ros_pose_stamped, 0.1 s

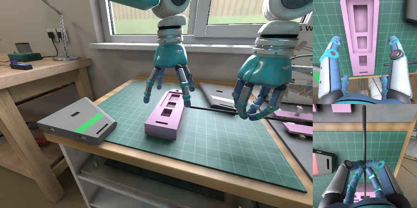R 439 -194 71, -1 1 -100, -50 87 1, 9, tips 0 -11 123, 11 0 123, 0 11 123, -11 0 123. L 511 -20 86, -3 -6 -100, 48 -88 4, 126, tips 0 73 123, 73 0 123, 0 -73 123, -73 0 123. Base. Head 3 28. Camera 169 4 231, 88 4 -46, 5 -100 0
right_pose: {position: {x: 0.4387, y: -0.1943, z: 0.0706}, orientation: {x: 0.259, y: -0.966, z: -0.005, w: 0.003}}
right_gripper: {position: 0.0086}
right_thumb: {thumb_x: 0.0000, thumb_y: -0.0107, thumb_z: 0.1227}
right_index: {index_x: 0.0106, index_y: 0.0000, index_z: 0.1229}
right_middle: {middle_x: 0.0000, middle_y: 0.0113, middle_z: 0.1226}
right_ring: {ring_x: -0.0108, ring_y: 0.0000, ring_z: 0.1227}
left_pose: {position: {x: 0.5106, y: -0.0197, z: 0.0864}, orientation: {x: 0.969, y: 0.245, z: -0.020, w: 0.028}}
left_gripper: {position: 0.1261}
left_thumb: {thumb_x: 0.0000, thumb_y: 0.0729, thumb_z: 0.1233}
left_index: {index_x: 0.0729, index_y: 0.0000, index_z: 0.1228}
left_middle: {middle_x: 0.0000, middle_y: -0.0730, middle_z: 0.1229}
left_ring: {ring_x: -0.0728, ring_y: 0.0000, ring_z: 0.1232}
base: {forward: 0.0000, left: 0.0000, turn_left: 0.000}
head: {pan: 0.049, tilt: 0.481}

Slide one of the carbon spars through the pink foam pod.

right_pose: {position: {x: 0.4367, y: -0.1913, z: 0.0430}, orientation: {x: 0.259, y: -0.966, z: -0.006, w: 0.004}}
right_gripper: {position: 0.0000}
right_thumb: {thumb_x: 0.0000, thumb_y: -0.0061, thumb_z: 0.1201}
right_index: {index_x: 0.0039, index_y: -0.0010, index_z: 0.1194}
right_middle: {middle_x: 0.0000, middle_y: 0.0057, middle_z: 0.1197}
right_ring: {ring_x: -0.0056, ring_y: -0.0010, ring_z: 0.1203}
left_pose: {position: {x: 0.5123, y: -0.0221, z: 0.0699}, orientation: {x: 0.965, y: 0.259, z: -0.021, w: 0.032}}
left_index: {index_x: 0.0726, index_y: 0.0000, index_z: 0.1230}
left_middle: {middle_x: 0.0000, middle_y: -0.0730, middle_z: 0.1230}
left_ring: {ring_x: -0.0724, ring_y: 0.0000, ring_z: 0.1233}
